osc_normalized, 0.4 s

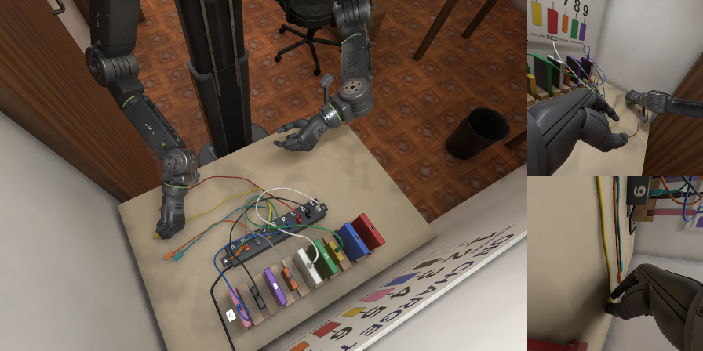R 369 -451 10, -5 -75 -66, 100 -9 3, 1, tips 11 30 105, 12 52 107, 5 37 62, -8 34 55, -18 33 50. L 377 -85 168, -65 -57 -51, -66 75 0, 12, tips 12 -22 104, 13 -57 105, 5 -36 62, -8 -34 55, -18 -33 50. Base. Camera 671 -340 759, -35 25 -90, 57 82 1

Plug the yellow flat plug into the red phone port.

[0.000, 0.000, 0.000, 0.000, 0.000, 0.000, 1.00, 0.010, 0.089, -0.037, 0.019, -0.094, -0.044, 0.000, 0.001, -0.029, 0.000, 0.000, -0.021, 0.007, 0.000, -0.016, 0.002, 0.000, -0.001, 0.000, 0.000, 0.000, 0.70, 0.000, 0.000, 0.000, 0.000, 0.000, 0.000, 0.000, 0.000, 0.000, 0.000, 0.000, 0.000, 0.000, 0.000, 0.000, 0.000, 0.000, 0.000]
